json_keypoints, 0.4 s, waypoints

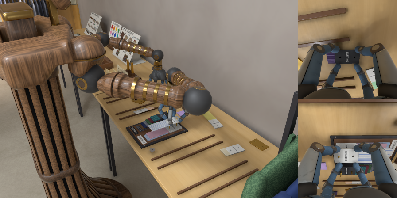R 536 -195 85, 0 5 -100, -67 74 3, 68, tips 0 -44 178, 44 -3 178, -3 44 178, -43 3 178. L 719 247 20, 0 0 -100, 83 56 0, 74, tips 0 46 179, 47 0 179, 0 -47 179, -47 0 179. Base. Camera -183 -1224 928, 42 76 -49, 86 -50 -4
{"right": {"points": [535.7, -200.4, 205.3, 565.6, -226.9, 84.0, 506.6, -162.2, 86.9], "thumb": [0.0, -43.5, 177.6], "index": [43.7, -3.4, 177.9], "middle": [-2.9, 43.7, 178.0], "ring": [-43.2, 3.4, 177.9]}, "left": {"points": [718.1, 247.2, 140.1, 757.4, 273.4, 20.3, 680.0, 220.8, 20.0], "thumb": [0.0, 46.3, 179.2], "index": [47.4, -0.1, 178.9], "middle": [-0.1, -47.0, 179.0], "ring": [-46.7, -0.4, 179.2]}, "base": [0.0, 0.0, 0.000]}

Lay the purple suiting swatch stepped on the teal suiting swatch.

{"right": {"points": [536.2, -196.6, 182.4, 561.1, -220.3, 61.9, 512.1, -166.6, 63.1], "thumb": [0.0, -39.5, 176.3], "index": [36.4, -0.1, 176.0], "middle": [0.3, 36.6, 176.1], "ring": [-36.2, 0.1, 175.9]}, "left": {"points": [718.1, 248.0, 138.5, 748.8, 268.5, 18.6, 688.3, 227.3, 18.4], "thumb": [0.0, 37.8, 177.0], "index": [35.3, 0.0, 175.4], "middle": [-0.2, -34.9, 175.5], "ring": [-34.9, 0.0, 176.1]}}
